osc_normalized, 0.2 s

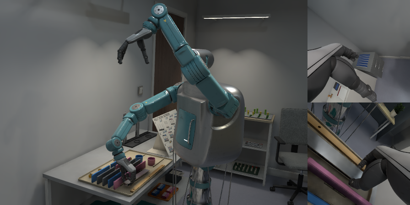R 427 -54 36, 7 -7 -100, -67 73 -9, 16, tips 16 24 124, 15 67 125, 7 44 71. L 478 184 705, 0 0 -100, -100 0 0, 96, tips 15 12 123, 21 -106 124, 4 -106 125. Base. Camera 807 1298 750, -35 -92 -18, -94 35 4

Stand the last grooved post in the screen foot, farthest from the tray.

[-0.012, -0.013, 0.120, 0.000, 0.000, 0.000, 0.97, -0.003, -0.007, 0.000, 0.000, 0.000, 0.000, 0.000, 0.000, -0.010, 0.000, 0.000, 0.000, 0.000, 0.000, 0.000, -1.00, 0.000, 0.000, 0.000, 0.000, 0.000, 0.000, 0.000, 0.000, 0.000, 0.000, 0.000, 0.000]
